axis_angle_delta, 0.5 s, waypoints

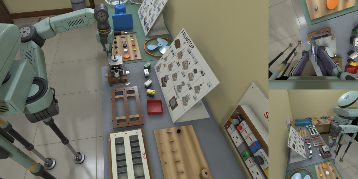R 512 371 138, 0 0 -100, 96 -28 0, 7. Base. Camera 571 -477 770, 6 66 -75, 99 -14 -4

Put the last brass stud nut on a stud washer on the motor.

position: -0.1 0.1 -0.7; rotation: 0.01 0.00 -1.00 5.5; gripper: 0.5
base: 0.0 0.0 0.0
